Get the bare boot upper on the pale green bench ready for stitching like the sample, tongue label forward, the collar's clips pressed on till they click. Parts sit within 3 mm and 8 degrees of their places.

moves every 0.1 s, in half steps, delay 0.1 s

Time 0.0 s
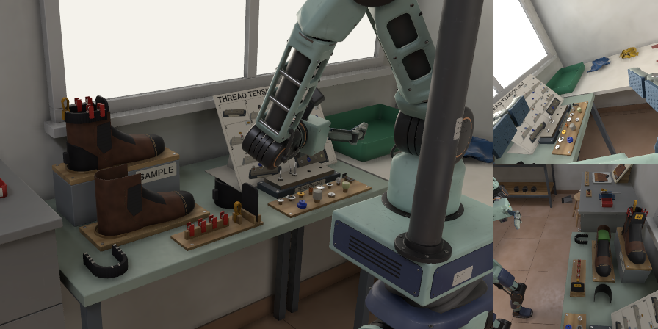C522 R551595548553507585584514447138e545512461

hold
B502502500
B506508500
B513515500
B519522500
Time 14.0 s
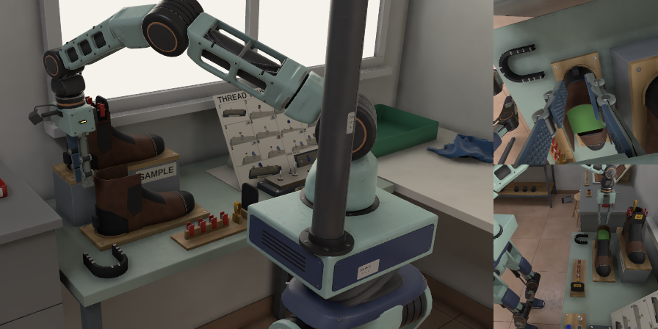C522 R409642572507600506432501573034e471541519

R511498479506438498500
R516514475507434496500
R516522473510434496500
R517524471511432498500
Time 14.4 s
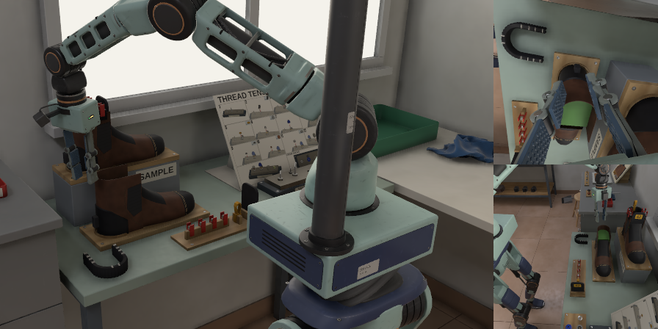C522 R412642567504599513406500534034e475533514

R517524471511434498500
R517524471513434499500
R517524471513434499500
R517522471511436501500
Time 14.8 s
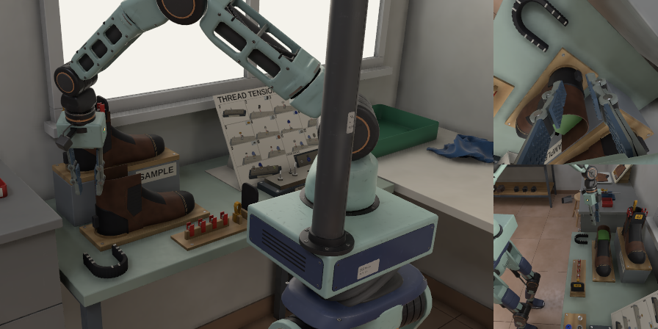C522 R415647562497598522401499489034e479527510

R519524470508434503500
R519524473505434503500
R519522473504434502500
R517524471503434500500
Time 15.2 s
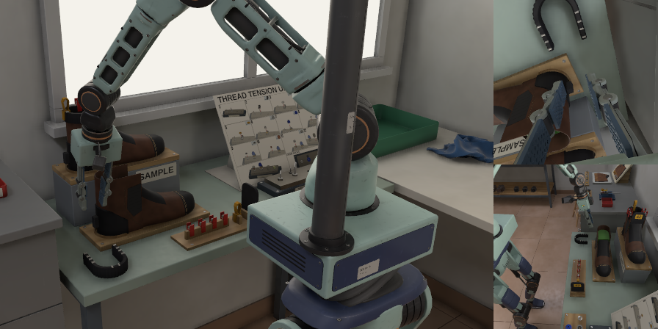C522 R420653555481596523422500437034e486520513

R517522471501434501500
R519522473500434500500
R519524473500434497500
R517526471500434497500
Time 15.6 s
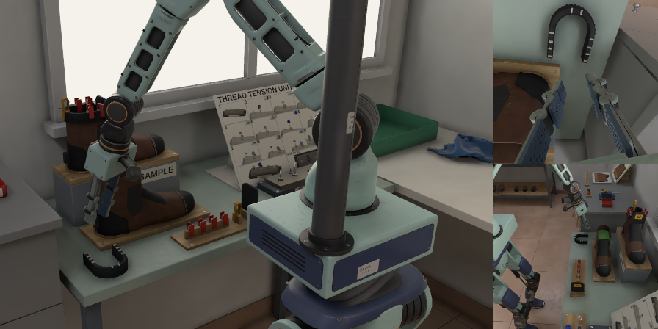C522 R424658549473595513458500409034e490518523

R520526471499434499500
R521524473499432499500
R521524473499432499500
R519524473500434500500
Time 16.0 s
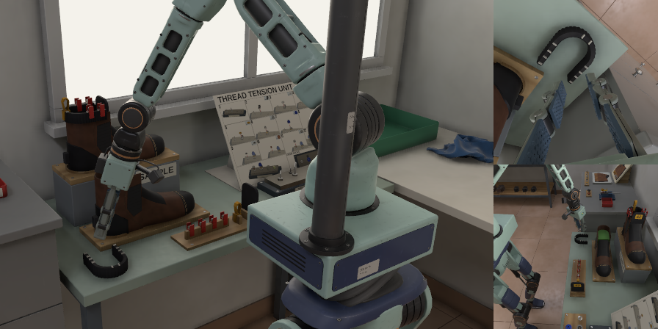C522 R429664542471596496514500401034e497523544

R519524473499438501500
R515518478499452501500
R511512488499466501500
R506506492499482501500
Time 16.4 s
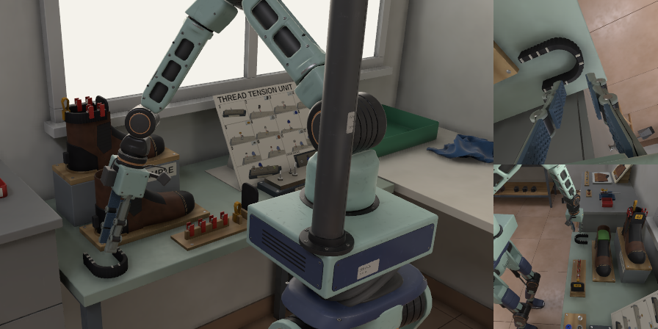C522 R432668537475595484554500416034e502530556

hold
R500502500
hold
hold
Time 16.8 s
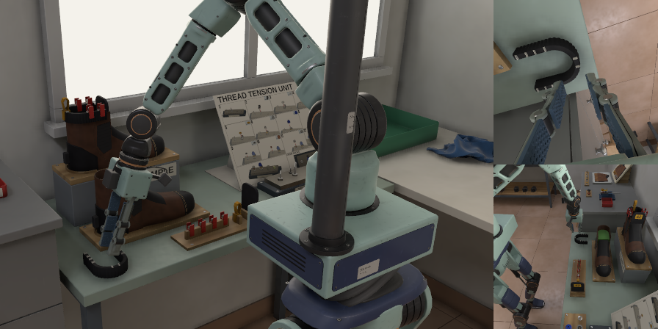C522 R433669536475595482558500418034e502531558

hold
R508520501500498497500
R516540500500498494500
R513550499
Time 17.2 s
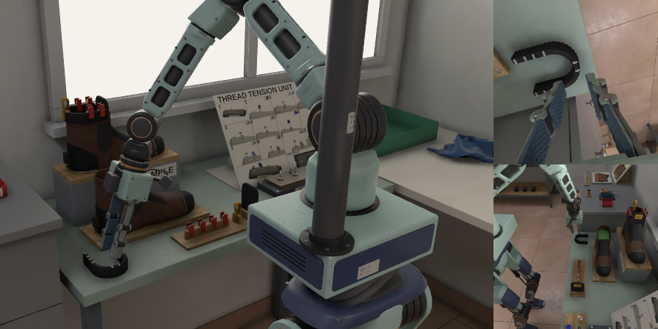C522 R434672536477596482558499419034e501532558

R509550498500500497500
R506542498501500499500
R503530500
R500516500
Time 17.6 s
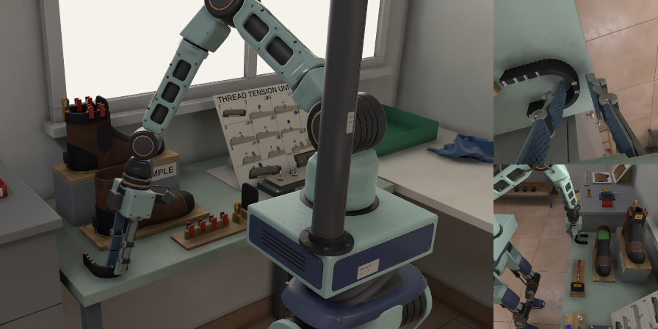C522 R436681536478596482558498419034e496538558

hold
hold
R500498500500500500466
hold
hold
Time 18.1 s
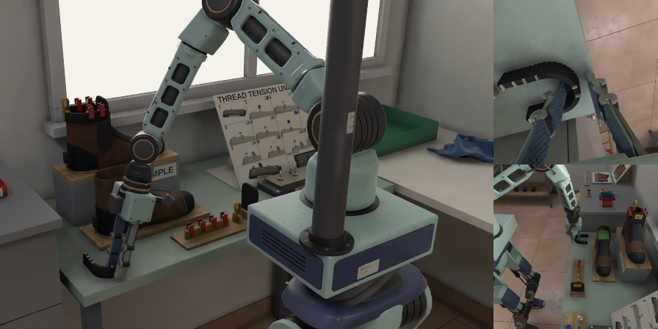C522 R436683536478596482558498419034e495539558

hold
hold
hold
hold
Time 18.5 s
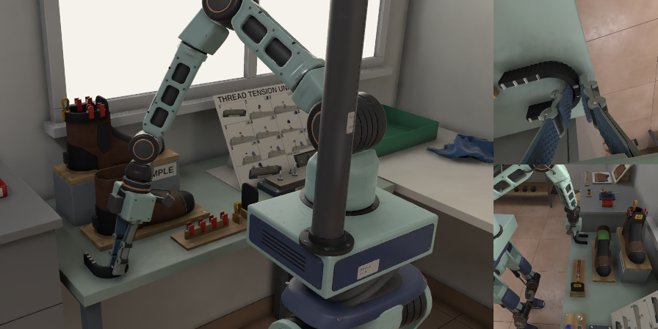C522 R436683536478596482558498419014e495539558

hold
R500474500500502500500
R500444500500508500500
R501418499501528501500
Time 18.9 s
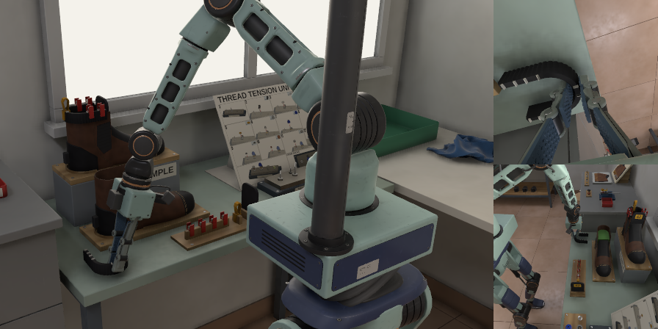C522 R436679536478596483557498418014e496537558

R500402500501550501500
R499392501501558501500
R497392505500560500500
R490398522499560501500
